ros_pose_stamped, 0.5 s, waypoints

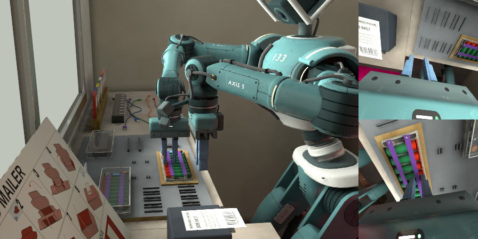R 421 39 44, 0 0 -100, 100 0 0, 15. L 370 292 133, 0 0 -100, 0 -100 0, 24. Base. Camera 517 1170 485, -10 -96 -27, -99 11 0
right_pose: {position: {x: 0.4213, y: 0.0387, z: 0.0440}, orientation: {x: -0.709, y: -0.706, z: -0.001, w: 0.000}}
right_gripper: {position: 0.0154}
left_pose: {position: {x: 0.3700, y: 0.2916, z: 0.1329}, orientation: {x: -1.000, y: 0.000, z: 0.000, w: 0.002}}
left_gripper: {position: 0.0241}
base: {forward: 0.0000, left: 0.0000, turn_left: 0.000}

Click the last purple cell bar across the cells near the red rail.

right_pose: {position: {x: 0.4210, y: 0.0388, z: 0.0528}, orientation: {x: -0.710, y: -0.705, z: -0.002, w: 0.001}}
left_pose: {position: {x: 0.3700, y: 0.2916, z: 0.1326}, orientation: {x: -1.000, y: 0.000, z: -0.002, w: 0.002}}
base: {forward: -0.0001, left: -0.0004, turn_left: 0.000}
